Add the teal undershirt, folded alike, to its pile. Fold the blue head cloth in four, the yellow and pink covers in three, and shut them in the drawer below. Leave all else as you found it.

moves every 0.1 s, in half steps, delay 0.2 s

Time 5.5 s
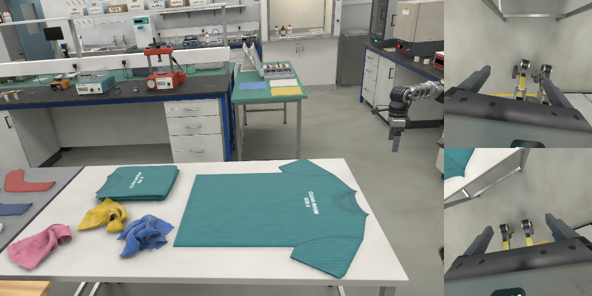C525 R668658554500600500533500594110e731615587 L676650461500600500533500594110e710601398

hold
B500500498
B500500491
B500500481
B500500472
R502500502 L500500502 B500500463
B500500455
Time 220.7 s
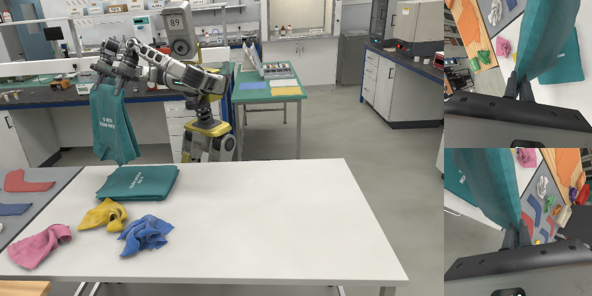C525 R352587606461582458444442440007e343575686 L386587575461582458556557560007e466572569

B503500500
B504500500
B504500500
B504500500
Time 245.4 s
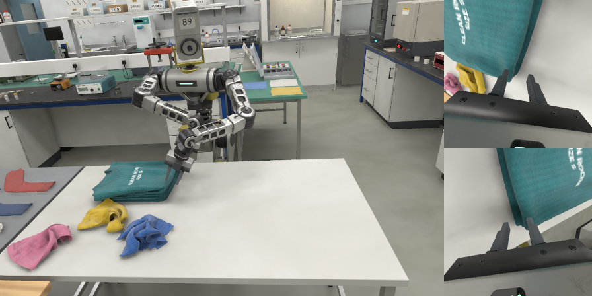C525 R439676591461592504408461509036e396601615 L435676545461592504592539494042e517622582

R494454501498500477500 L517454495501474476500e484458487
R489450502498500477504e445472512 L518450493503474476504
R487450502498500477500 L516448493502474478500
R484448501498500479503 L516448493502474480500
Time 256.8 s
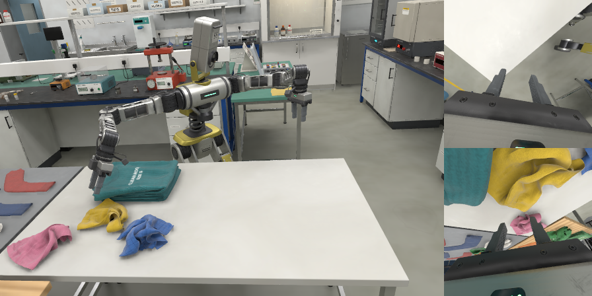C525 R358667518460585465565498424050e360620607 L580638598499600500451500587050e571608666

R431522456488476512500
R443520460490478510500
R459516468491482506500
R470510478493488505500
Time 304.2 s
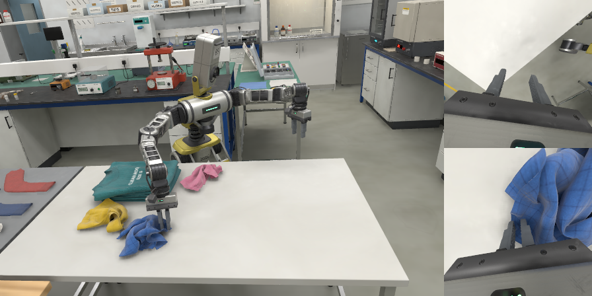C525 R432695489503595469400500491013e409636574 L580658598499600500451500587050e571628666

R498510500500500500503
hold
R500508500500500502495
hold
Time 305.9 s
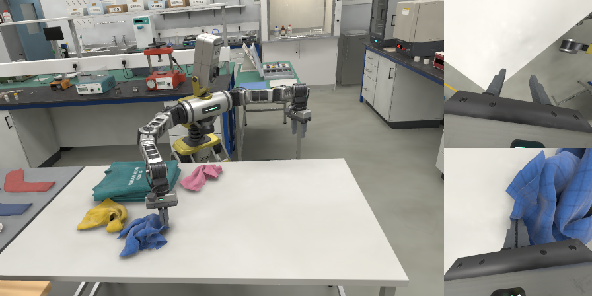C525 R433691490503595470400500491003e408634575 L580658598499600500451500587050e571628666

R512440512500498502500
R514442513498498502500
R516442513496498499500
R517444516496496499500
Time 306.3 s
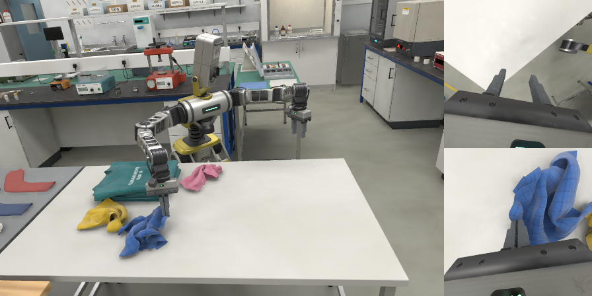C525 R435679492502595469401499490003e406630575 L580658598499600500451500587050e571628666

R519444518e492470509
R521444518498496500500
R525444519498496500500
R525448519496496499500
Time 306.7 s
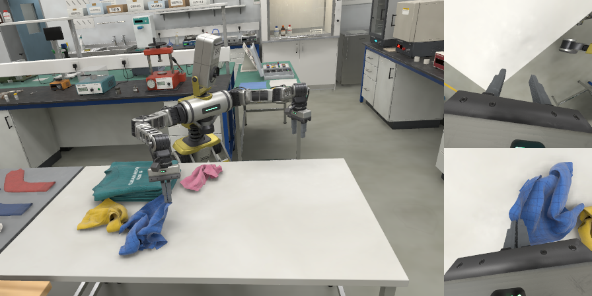C525 R439667495503594467401499488003e404624577 L580658598499600500451500587050e571628666

R527448519
R525452519498498500500
R525460519498496500500
R519472516
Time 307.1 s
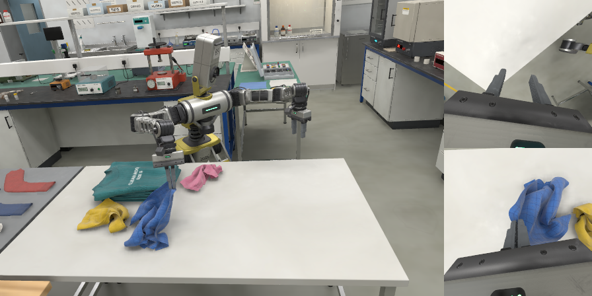C525 R444655499505593465401500486003e403620578 L580658598499600500451500587050e571628666

R512480511
R507490505
R502498500498500500500
hold
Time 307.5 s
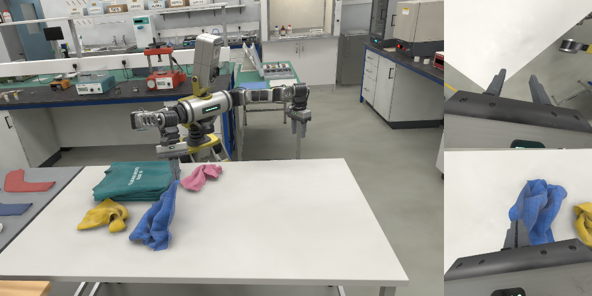C525 R448650502505593464401500484003e404617579 L580658598499600500451500587050e571628666

R498500500500500500500
hold
hold
hold
L500498500
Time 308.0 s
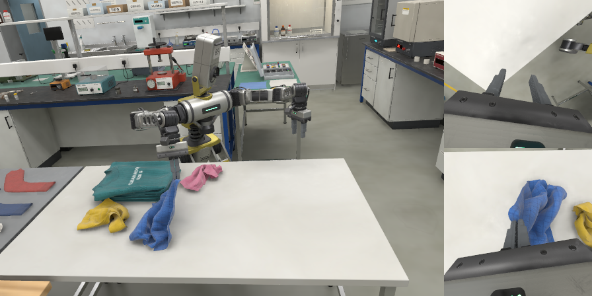C525 R448650502505593463401500484003e403617579 L580658598499600500451500587050e571628666

R500492500e500486502 L500492500e500492500
R500480500e500474502 L500480500e500482500
R500468500e500466500 L500470500e500470500
R500460500e500460500 L500460500e500460500
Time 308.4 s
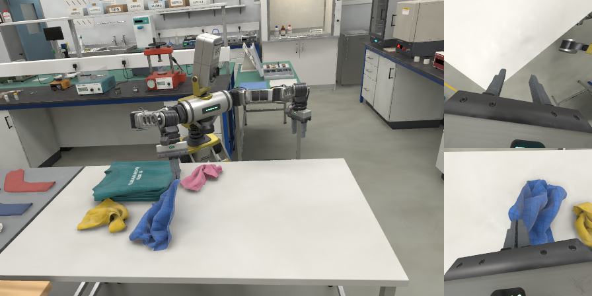C525 R448649502505593464401499484003e404616579 L580658598499600500451500587050e571627666

R500450500e502454500 L500450500e498452500
R500444500e504452501 L500444500e496450497
R500450500e502456500 L500452500e498454500
R502458500e500458500 L500458500e500458500
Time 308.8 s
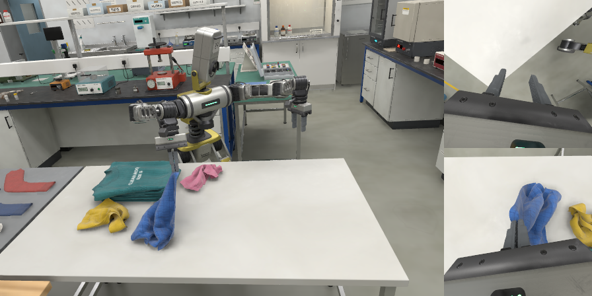C525 R448640502505593463401500484003e404607579 L580649598499600500451500587050e570619665

R500460500e500458500 L500458500e500458500
R500458500e500458500 L500458500e500458500
R500458500e500458500 L500458500e500456500
R500458500e500458500 L500458500e500458500
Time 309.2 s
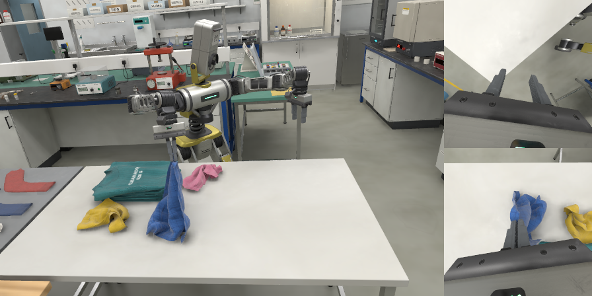C525 R448630502505593463401499484003e404598579 L580639598499600500451500587050e570609665

R500458500e500458500 L500458500e500458500
R500458500e500458500 L500458500e500458500
R500460500e500458500 L500460500e500460500
R500460500e500460500 L500460500e500460500
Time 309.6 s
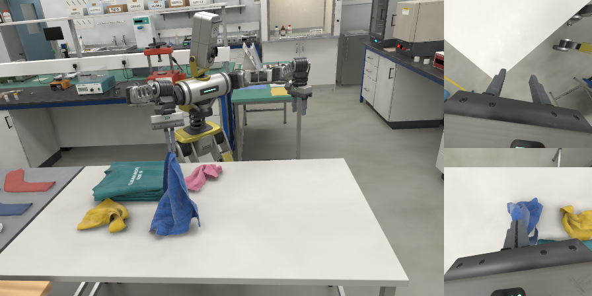C525 R448621502506593463401500484003e404589579 L580630598499600500451500587050e570600665

R502460500e500460500 L500462500e500460500
R500462500e500460500 L500460500e502460500
R500462500e498460500 L500460500e502460500
R500466500e496460499 L500466500e504462503
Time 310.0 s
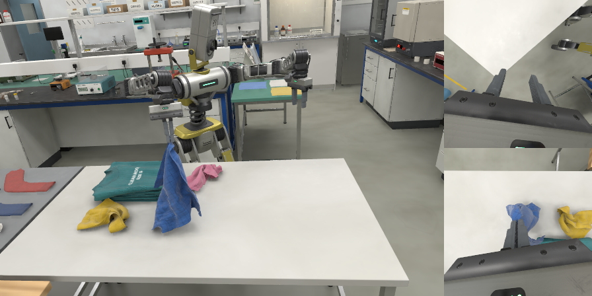C525 R448612502506593463401500484003e404580579 L580621598499600500451500587050e570591665

R500476500e496468499 L500476500e504470503
R500488500
L500498500
hold
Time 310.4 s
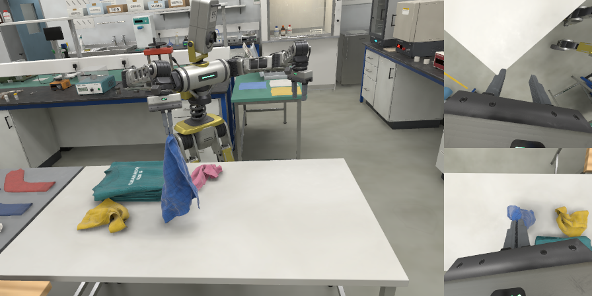C525 R448605502505593463401499484003e404572579 L580614598500600500451500587050e571583666

hold
hold
hold
hold
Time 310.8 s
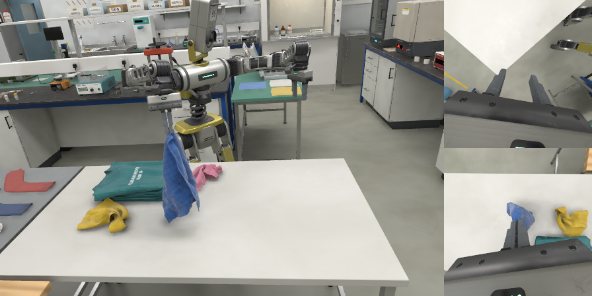C525 R448605502505593463401500484003e404571579 L580613598499600500451500587050e571583666

hold
hold
hold
hold
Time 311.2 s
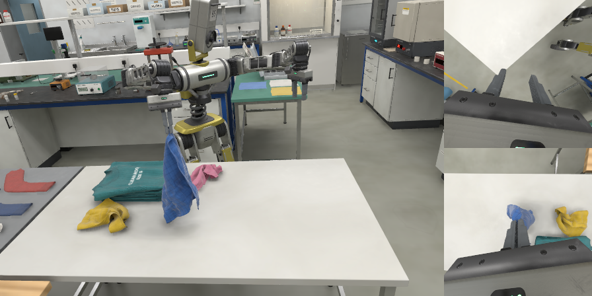C525 R448605502505593463401500484003e404571579 L580613598499600500451500587050e571583666

R508490512498498500500
R517478526498494500500
R529464540496490499500
R539458550496488499500
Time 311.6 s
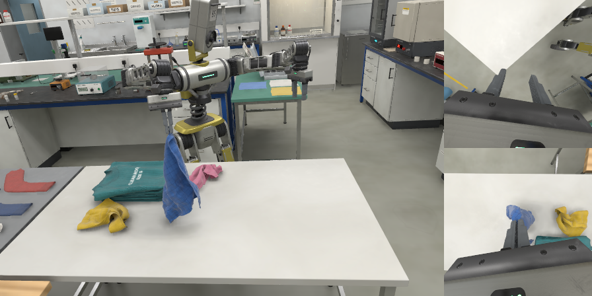C525 R449604503506593463401500484003e403571579 L580613598499600500451500587050e571583666

R544456557496486499500
R544458557496486497500e492480511
R544460557494486497500e494480509
R546462558494486497500e498482508
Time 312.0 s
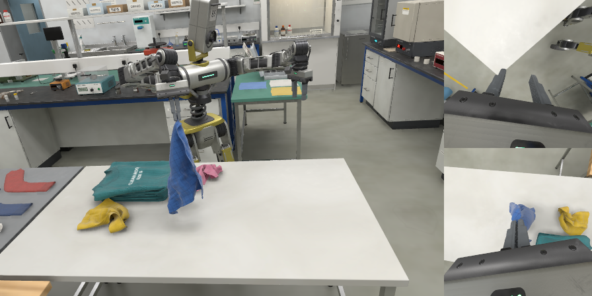C525 R456596513509591461403499475003e400568581 L580613598499600500451500587050e571583666

R548466558496486497500e503482507
R548470556496486499500
R550474557494486499500
R550476559494488497500
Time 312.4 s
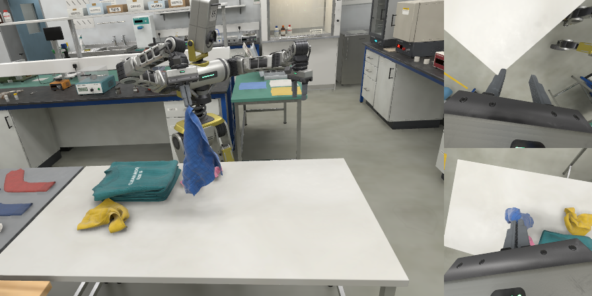C525 R466587526515590458406500466003e400564583 L579613598499600500451500587050e571583665

R550478559496490497500
R552480559498490498500
R552484559498490500500e521478506
R552484559498490500500e525476507
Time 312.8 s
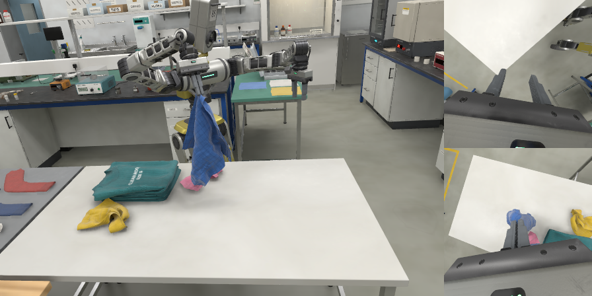C525 R478582540521588456410500457003e403560584 L579613598499600500451500587050e571583665

R553484561498490498500e527478505
R555484562498488498500e529480506
R556486560496490497500e533480506
R556490560496490497500e535480507
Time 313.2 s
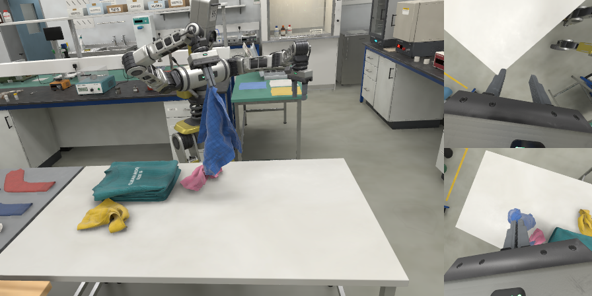C525 R488579551524587457413500451003e408557585 L580613598499600500451500587050e571583666

R551492555496490497500
R544494547498492500500
R534496535498494500500
R524498525
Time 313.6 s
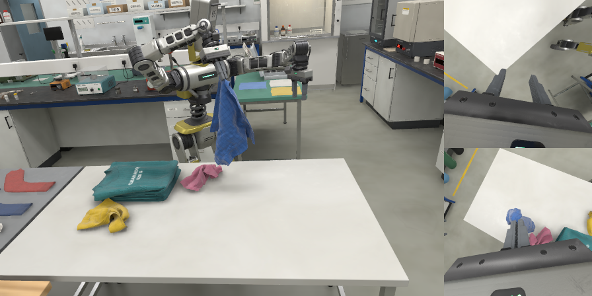C525 R501576565529585456417500444003e417552586 L580613598499600500451500587050e571583665

R512500512500498498500
hold
hold
hold
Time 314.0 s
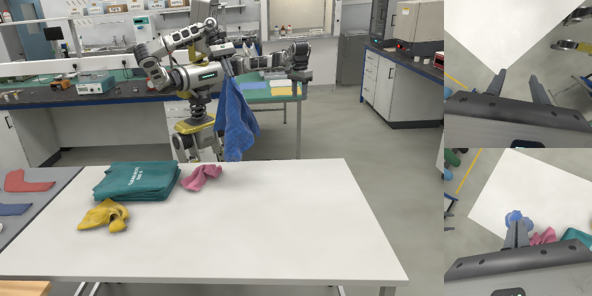C525 R505576570531585457418500442003e420551587 L580613598499600500451500587050e571583665

hold
hold
hold
hold
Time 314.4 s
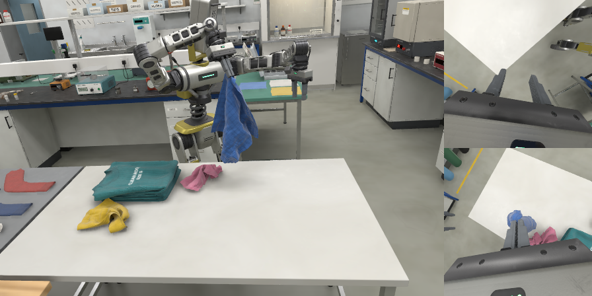C525 R505576570531585457418500442003e419551587 L580613598499600500451500587050e571583665

B500500503
B500500511
B500500523
L502500502 B500500535
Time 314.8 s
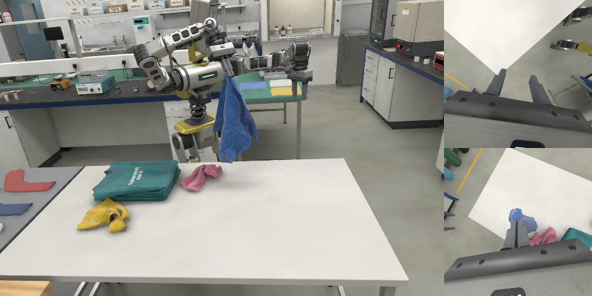C525 R505576570531585457418500442003e420551587 L580613598499600500451500587050e571583666

R504500503 B500500546
L502500502 B500500555
B500500563
L502500502 B500500570
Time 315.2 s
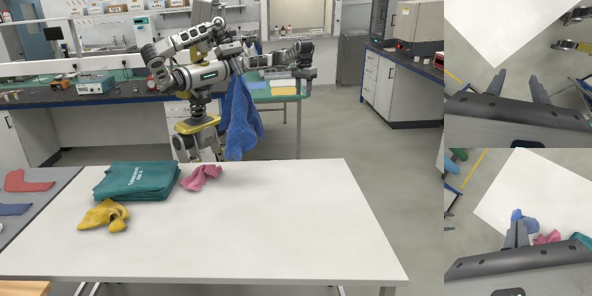C525 R517576575535585460424500435003e430551583 L588613611500600500443500582050e573583677

R502500500500498500500 B500500575
B500500577
B500500578
B500500578
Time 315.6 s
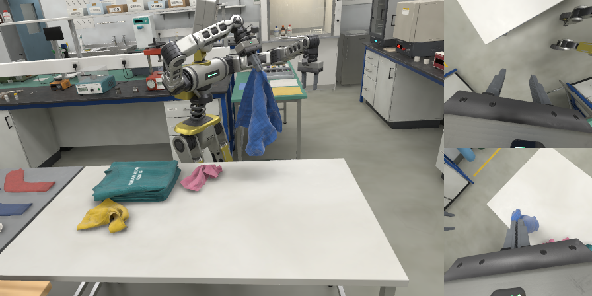C525 R539576589542585468440500420003e453551579 L602613639500600500427500568050e573583700

B500500576
B500500571
B500500565
B500500557
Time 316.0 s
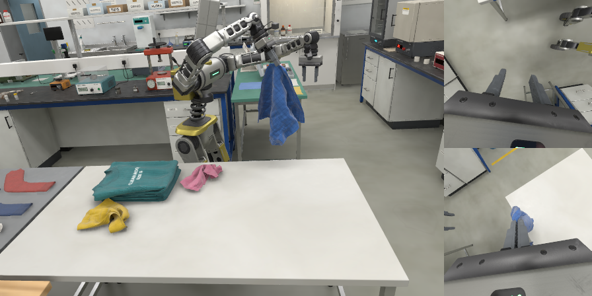C525 R563576612549585480463500407003e484551582 L610613677500600499412500547050e566583732

B500500548
R498500498 L500500498 B500500538
B500500528
R498498498 B500500516
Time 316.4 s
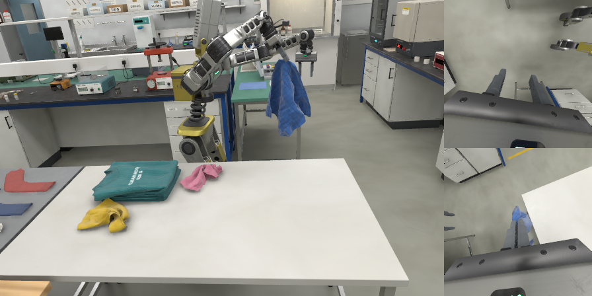C525 R573576629552585488477500403003e497551585 L610613699500600499406500534050e560583744

R498498498 L499500496 B501500505
B508500500
B518500499
B529500500
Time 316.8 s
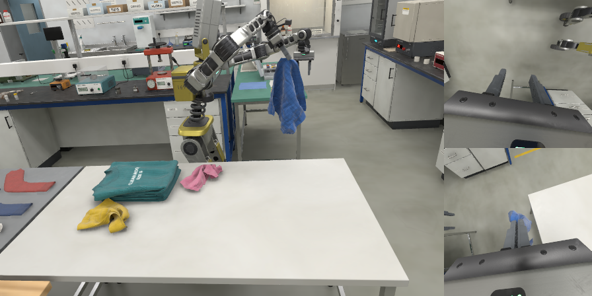C525 R576576635552585491482500402003e503551587 L610613707500600499404500528050e557583749

L506504501 B538500500
B547500500
B554500499
B560500499
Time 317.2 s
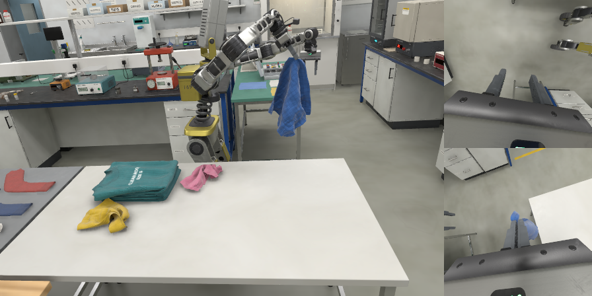C525 R587576632552585491482500402003e514551585 L621613705500600499404500529050e568583747

B564500500
B567500500
B568500500
B568500499
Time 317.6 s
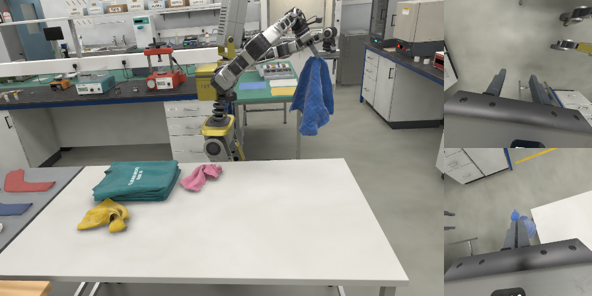C525 R612576627552585491482500402003e538551580 L645613700500600499404500529050e592583742

B566500499
B562500499
R498500500 B556500500
B549500500
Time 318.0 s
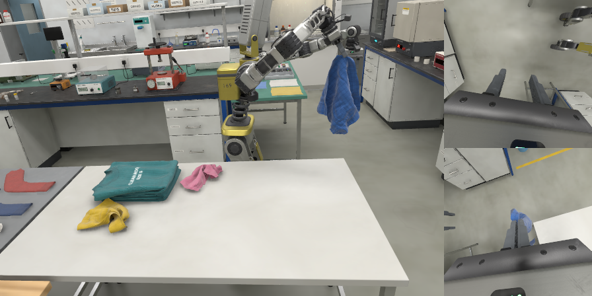C525 R641576621552585490482500402003e567551575 L675614694500600499404500529050e621583736

B541500500
B532500500
B522500500
B512500500
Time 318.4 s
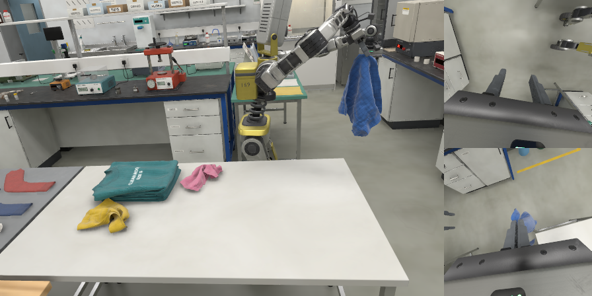C525 R662576617552585490482500402003e588551570 L696614690500600499404500529050e643583732

B503500498
B499500493
B499500486
B500500479
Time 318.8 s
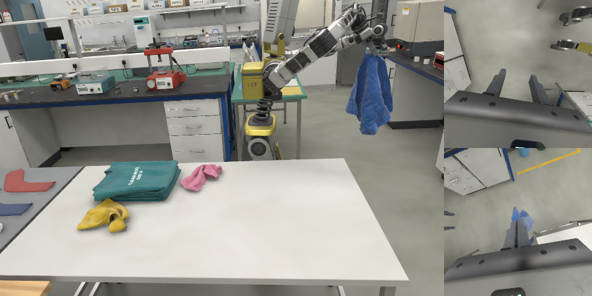C525 R668576616552585490481500402003e594551569 L702614688500600499404500529050e649583731

R502502498500502500500 B501500472
L500500498 B501500466
R498498500 B501500459
B500500452
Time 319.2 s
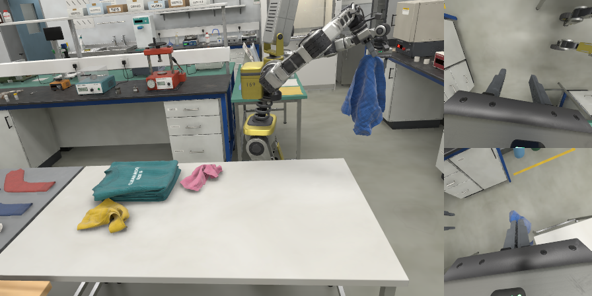C525 R664576609552585487475500403003e588551567 L703613680500600499406500535050e652583725

R498500498 B500500446
L498500498 B500500441
B500500437
B500500432
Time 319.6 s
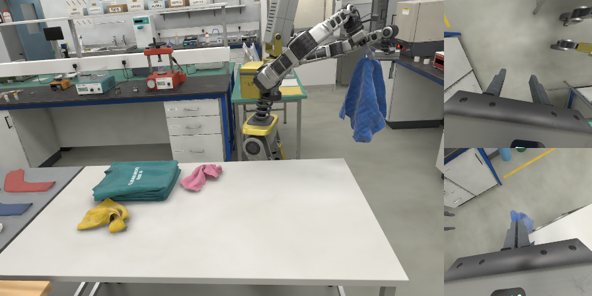C525 R652576592549585479460500408003e568551562 L702613655500600500413500549050e660583705

B500500428
B500500424
B500500421
R498498500 B500500418
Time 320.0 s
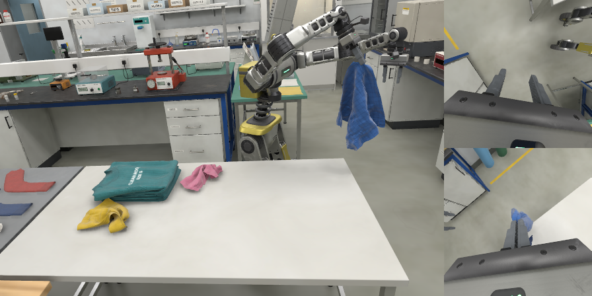C525 R636576575544585470444500417003e550551561 L696614628499600500423500564050e664583688

B500500417
B500500416
R500500500 B500500415
B500500415
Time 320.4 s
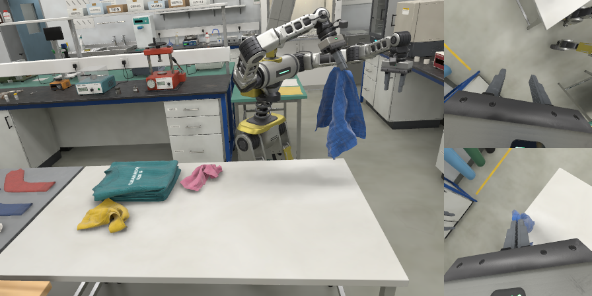C525 R610576558536585461426500433003e523551565 L681614595499600500441500581050e664583661

B500500416
B500500417
B500500419
B500500421
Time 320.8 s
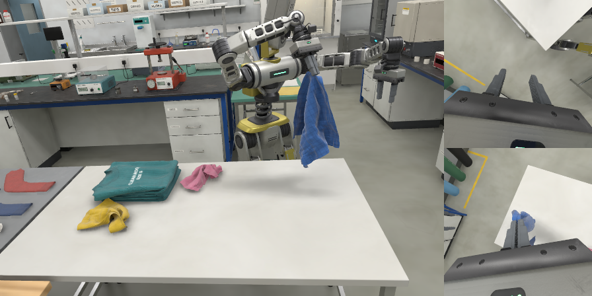C525 R580576547525585453411500454003e497551576 L658614565499600500463500593050e658583633

B500500424
B500500428
B500500433
B500500437
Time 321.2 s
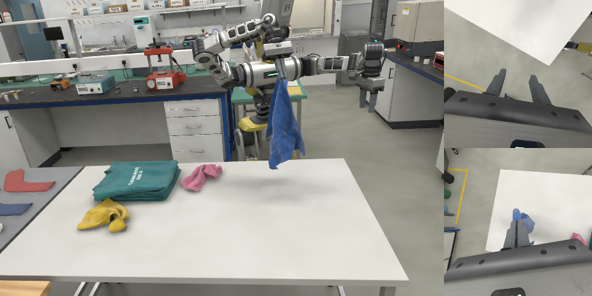C525 R545576544511585448402500479003e472551596 L625614541499600500489500599050e642583604

R502500500 B500500442
B500500448
B500500454
L502500500 B500500460
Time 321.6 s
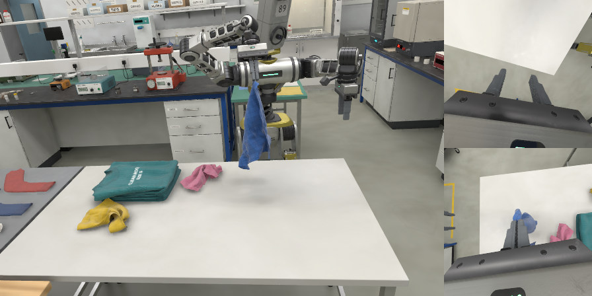C525 R525576547503585447400500495003e462551608 L603613531500600500506500600050e632583592

B500500467
R502500500 B500500474
L502500500 B500500480
B500500487
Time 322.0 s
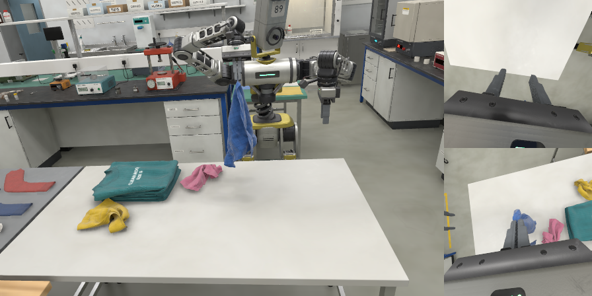C525 R509576551496585447400500508003e455551619 L585613526500600500518500598050e621583583

R502500498 L502500500
hold
hold
hold
